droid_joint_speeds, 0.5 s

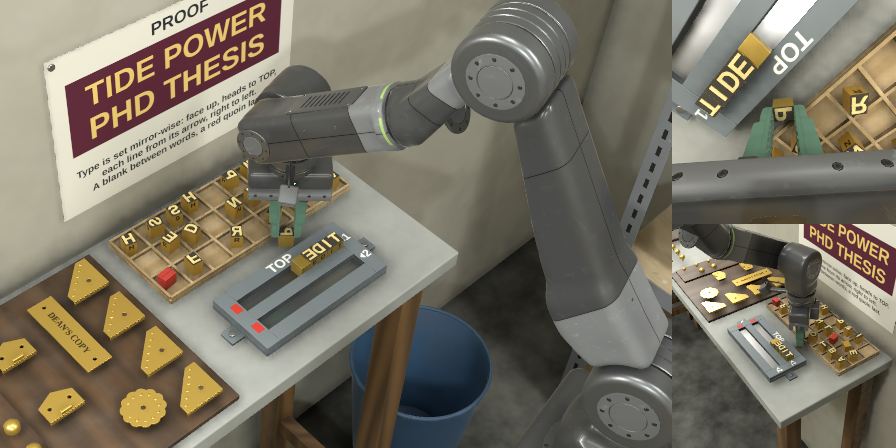R joints -7 40 82 0 58 57, 583 -3 28, 0 0 -100, 77 64 0, 20. Torso joints 407. Camera -40 883 1149, 37 -60 -71, -80 -59 8

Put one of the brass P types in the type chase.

[-0.02, -0.12, -0.05, 0.00, 0.18, -0.30, 1.00, 0.000]
